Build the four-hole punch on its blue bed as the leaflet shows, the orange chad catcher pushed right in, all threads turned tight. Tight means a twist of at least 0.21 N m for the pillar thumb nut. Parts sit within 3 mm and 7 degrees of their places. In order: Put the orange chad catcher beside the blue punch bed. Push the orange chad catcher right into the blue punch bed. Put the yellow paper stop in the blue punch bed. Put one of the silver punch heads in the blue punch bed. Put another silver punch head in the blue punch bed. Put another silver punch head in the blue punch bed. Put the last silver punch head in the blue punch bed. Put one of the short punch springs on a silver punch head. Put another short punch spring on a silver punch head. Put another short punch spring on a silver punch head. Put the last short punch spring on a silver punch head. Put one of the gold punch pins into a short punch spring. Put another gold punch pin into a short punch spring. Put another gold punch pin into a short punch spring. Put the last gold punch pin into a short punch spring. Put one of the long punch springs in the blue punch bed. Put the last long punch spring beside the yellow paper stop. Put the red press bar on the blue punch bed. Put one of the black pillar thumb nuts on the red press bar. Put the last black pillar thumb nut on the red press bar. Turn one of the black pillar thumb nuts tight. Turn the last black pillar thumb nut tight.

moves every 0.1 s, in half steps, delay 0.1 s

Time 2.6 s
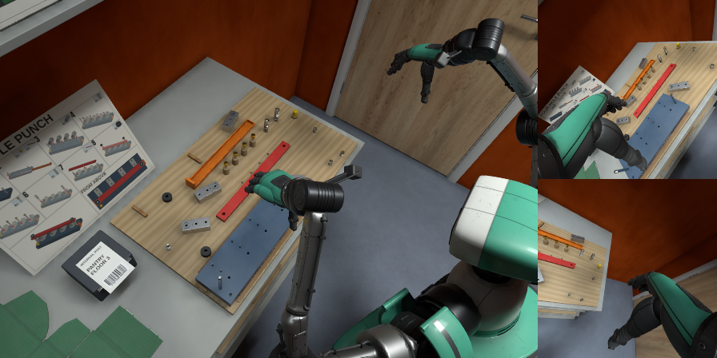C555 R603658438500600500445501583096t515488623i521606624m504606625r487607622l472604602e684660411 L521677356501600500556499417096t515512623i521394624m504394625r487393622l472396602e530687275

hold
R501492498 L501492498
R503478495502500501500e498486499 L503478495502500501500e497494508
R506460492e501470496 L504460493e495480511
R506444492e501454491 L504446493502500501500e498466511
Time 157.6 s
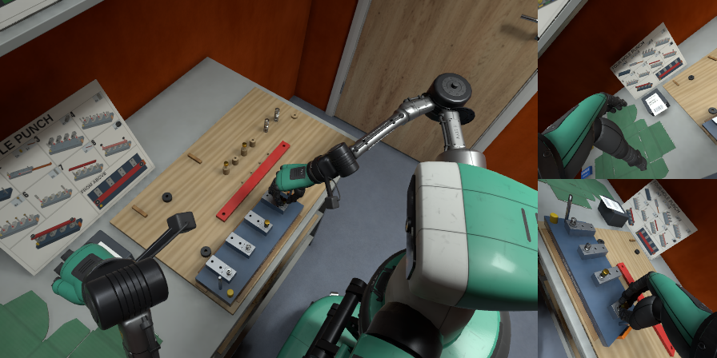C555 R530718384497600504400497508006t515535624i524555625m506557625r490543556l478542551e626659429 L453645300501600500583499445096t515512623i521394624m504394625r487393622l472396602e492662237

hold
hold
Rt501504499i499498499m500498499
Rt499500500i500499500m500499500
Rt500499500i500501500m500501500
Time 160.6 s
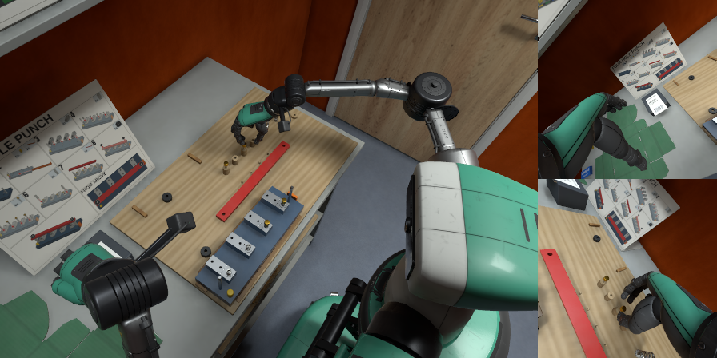C555 R504715433500600500400500507025t515527624i524566625m506566625r490540566l479539560e612660429 L453645300501600500583499445096t515512623i521394624m504394625r487393622l472396602e492662237

R494526508500500500500
R500512500
hold
hold
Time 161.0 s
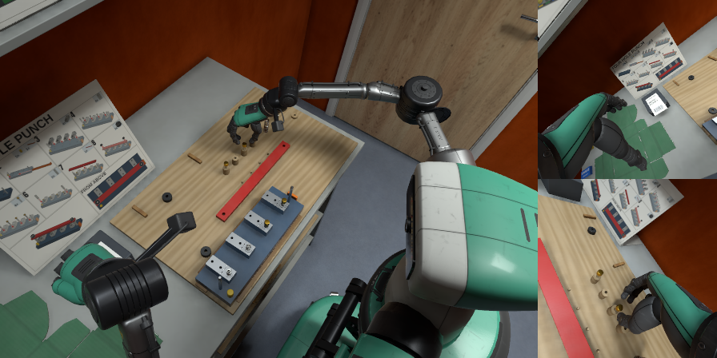C555 R502721437500600500400500507025t515527624i524566625m506566625r490540566l479539560e609663429 L454645300501600500583499445096t515512623i521394624m504394625r487393622l472396602e492662237

hold
R503508499
R503518499501502503500
R503524499
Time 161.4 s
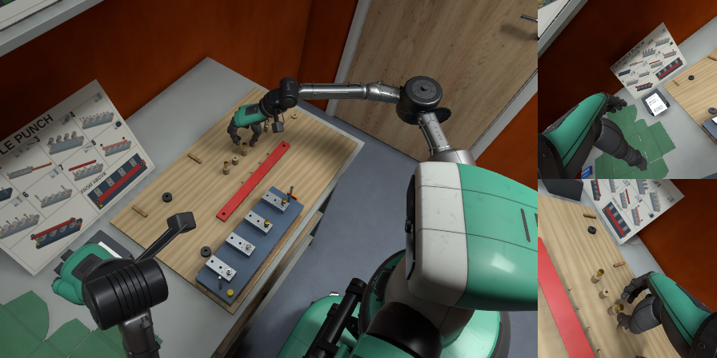C555 R502722437500600500400500507025t515527624i524566625m506566625r490540566l479539560e610663429 L453645300501600500583499445096t515512623i521394624m504394625r487393622l472396602e492662237

R500520500e503500499
R500512500
hold
hold
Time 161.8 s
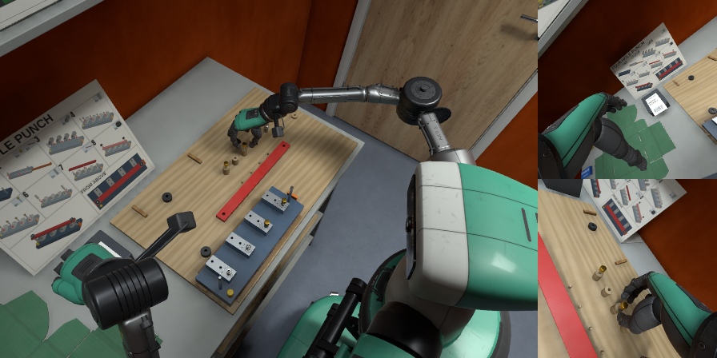C555 R502725437499600501400499508025t515527624i524566625m506566625r490540566l479539560e610663429 L454645300501600500583499444096t515512623i521394624m504394625r487393622l472396602e492662237

hold
Rt500503500i500497500m500498500
Rt500505500i500495500m500496500
Rt500505500i500495500m500496500
Rt500504500i500495500m500495500
Rt500504500i500495500m500495500
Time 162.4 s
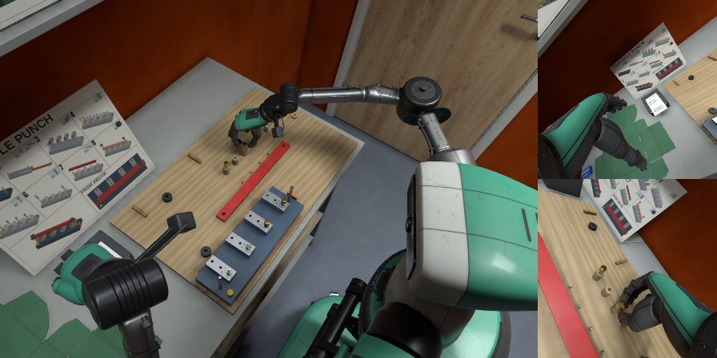C555 R502726437499600501400499508015t515532624i524561625m506562625r490540566l479539560e610664429 L454645300501600500583499445096t515512623i521394624m504394625r487393622l472396602e492662236

Rt500504500i500494500m500495500
Rt500504500i499494500m500495500
Rt500500499i499497500m500495500
Rt500503499i499498499m500499499
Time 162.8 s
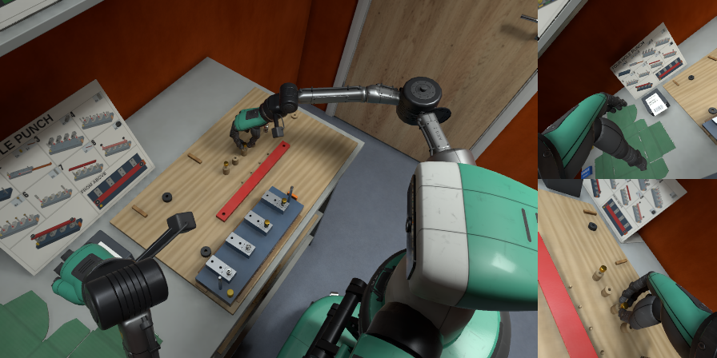C555 R502725437499600501400499508007t515534625i524556626m506557626r490540566l479539560e610664429 L454645300501600500583499445096t515512623i521394624m504394625r487393622l472396602e492662236

Rt501508497i499496498m500499498r500500499l500500498
R501498498t501510497r500500497l501500497
R501484498t501509498m500498499
R500468500t501507498m500497499r500500497l501501497
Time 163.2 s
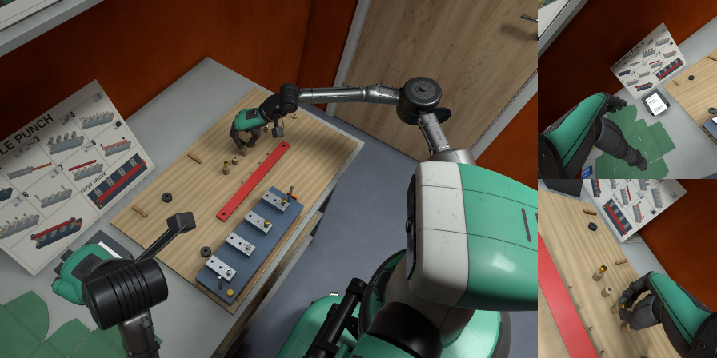C555 R502726437499600500400499508006t515535624i524556626m506557625r490540564l479539558e610664429 L453645300501600500583499445096t515512623i521394624m504394625r487393622l472396602e492662236

R501446498i499495498r500500497
R501432491r500500497l500500498
R503426463t501507498r500500497l500500498
R506434434t501508498l500500498e505466496
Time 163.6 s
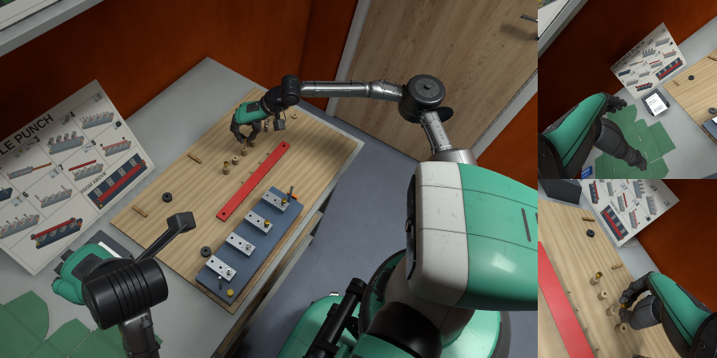C555 R502716436499600501400499508006t515535624i524556625m507557625r490540561l479540555e611661428 L453645300501600500583499445096t515512623i521394624m504394625r487393622l472396602e492662237

R506452401m499496499r500501498l500501498e503466495
R508472380r500501498l500501498e499472494
R510484367e493474493
R510484367
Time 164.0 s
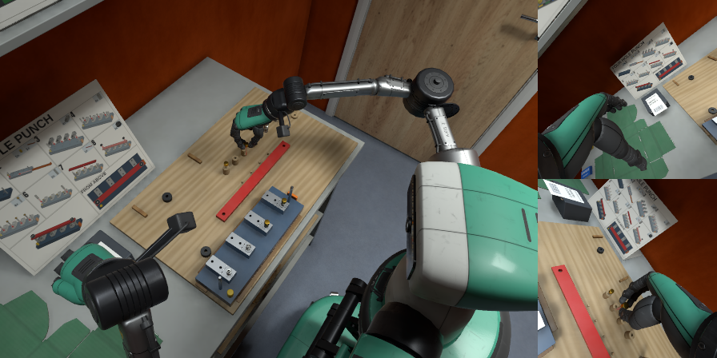C555 R503706418499600501400499508006t515535624i524556625m506557625r490541558l479540552e612655428 L454645300501600500583499445096t515512623i521394624m504394625r487393622l472396602e492662237

R510484367r499501499l500501499
R510484367498498499500
R510484367e456468480
R510484367m500497498r500502499e448460473
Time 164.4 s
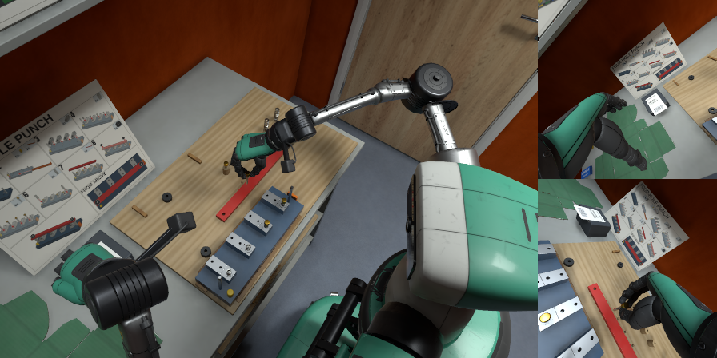C555 R505703388499600501400499508006t515535624i524556625m506557625r490542557l478542551e605648424 L453645300501600500583499445096t515512623i521394624m504394625r487393622l472396602e492662236

R508482366
R509486369
R509498383
R507514404
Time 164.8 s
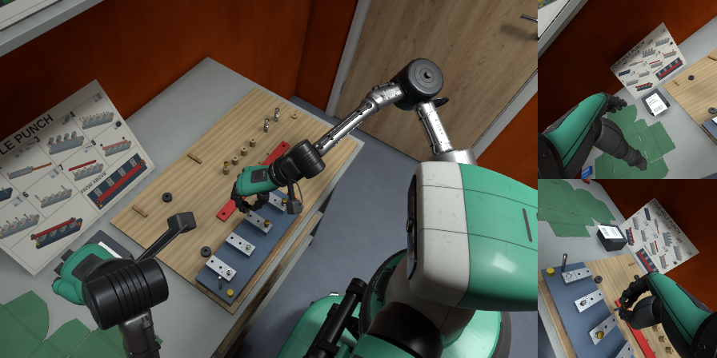C555 R506700365499600501400499508006t515535624i524556625m506557625r490543556l478542551e595642419 L454645300501600500583499445096t515512623i521394624m504394625r487393622l472396602e492662236

R506526441e462492474
R502528475
R502518497
hold
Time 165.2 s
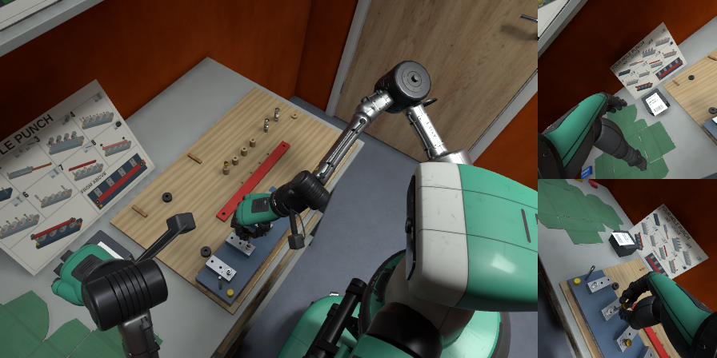C555 R507705351500600501400499508006t515535624i524556625m506557625r490543556l478542551e587641414 L453645300501600500583499445096t515512623i521394624m504394625r487393622l472396602e492662237

R500500500
hold
hold
hold
